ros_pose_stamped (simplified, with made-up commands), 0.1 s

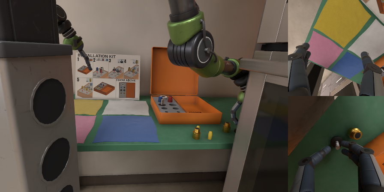R 433 -606 52, 2 5 -100, 37 93 5, 26, tips 0 -22 146, 12 21 146, -12 21 146. L 442 193 233, 0 0 -100, 70 -71 0, 126, tips 0 75 145, 12 -74 147, -12 -74 147. Base. Camera -312 -287 343, 95 16 -27, 18 -98 5
right_pose: {position: {x: 0.4330, y: -0.6063, z: 0.0519}, orientation: {x: 0.186, y: 0.982, z: 0.024, w: 0.004}}
right_gripper: {position: 0.0262}
right_thumb: {thumb_x: 0.0000, thumb_y: -0.0222, thumb_z: 0.1456}
right_index: {index_x: 0.0115, index_y: 0.0209, index_z: 0.1464}
right_middle: {middle_x: -0.0115, middle_y: 0.0213, middle_z: 0.1465}
left_pose: {position: {x: 0.4416, y: 0.1929, z: 0.2330}, orientation: {x: -0.925, y: -0.381, z: -0.001, w: 0.002}}
left_gripper: {position: 0.1261}
left_thumb: {thumb_x: 0.0000, thumb_y: 0.0752, thumb_z: 0.1454}
left_index: {index_x: 0.0115, index_y: -0.0741, index_z: 0.1465}
left_middle: {middle_x: -0.0115, middle_y: -0.0741, middle_z: 0.1465}
base: {forward: 0.0000, left: 0.0000, turn_left: 0.000}

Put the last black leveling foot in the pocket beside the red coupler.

right_pose: {position: {x: 0.4331, y: -0.6059, z: 0.0426}, orientation: {x: 0.186, y: 0.982, z: 0.023, w: 0.005}}
right_gripper: {position: 0.0267}
right_thumb: {thumb_x: 0.0000, thumb_y: -0.0226, thumb_z: 0.1455}
right_index: {index_x: 0.0115, index_y: 0.0202, index_z: 0.1463}
right_middle: {middle_x: -0.0115, middle_y: 0.0214, middle_z: 0.1464}
left_pose: {position: {x: 0.4417, y: 0.1929, z: 0.2329}, orientation: {x: -0.925, y: -0.381, z: -0.001, w: 0.002}}
base: {forward: 0.0001, left: 0.0001, turn_left: 0.000}
